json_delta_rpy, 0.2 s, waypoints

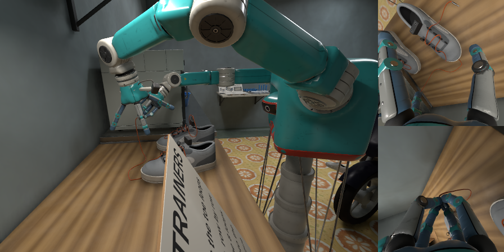R 653 151 174, 44 64 -63, -79 -6 -61, 0, tips 0 -5 120, 9 0 124, 0 6 122, -4 0 122. L 525 320 206, -11 -27 -96, -59 79 -15, 126, tips 0 73 123, 96 0 109, 0 -73 123, -96 0 108. Base. Camera 207 803 364, 31 -90 -30, -95 -32 -3

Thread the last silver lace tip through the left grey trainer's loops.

{"right": {"position": {"x": 3.2, "y": -9.5, "z": -50.0}, "rotation": {"roll": -3.3, "pitch": -0.8, "yaw": -5.5}, "thumb": {"thumb_x": 0.0, "thumb_y": 22.6, "thumb_z": -18.2}, "index": {"index_x": -38.3, "index_y": 0.0, "index_z": -37.7}, "middle": {"middle_x": 0.0, "middle_y": -34.9, "middle_z": -35.3}, "ring": {"ring_x": 34.4, "ring_y": 0.0, "ring_z": -34.7}}, "left": {"position": {"x": -8.9, "y": 13.9, "z": 2.0}, "rotation": {"roll": 15.1, "pitch": -6.1, "yaw": -7.7}, "thumb": {"thumb_x": 0.0, "thumb_y": -0.9, "thumb_z": 0.0}, "index": {"index_x": 0.2, "index_y": 0.0, "index_z": 0.3}, "middle": {"middle_x": 0.0, "middle_y": 1.0, "middle_z": 0.1}, "ring": {"ring_x": -0.3, "ring_y": 0.0, "ring_z": -0.2}}, "base": {"forward": 0.7, "left": 0.0, "turn_left": 0.0}}
